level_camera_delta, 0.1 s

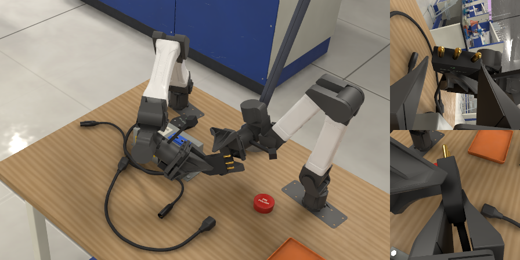R 106 1084 1192, 84 46 -28, -21 -20 -96, 18. L 132 1077 1199, -77 8 -63, -34 -90 29, 69. Camera 1234, 4 63 78, 100 -6 0

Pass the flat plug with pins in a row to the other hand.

R500500500500500500490 L507500513499505500500
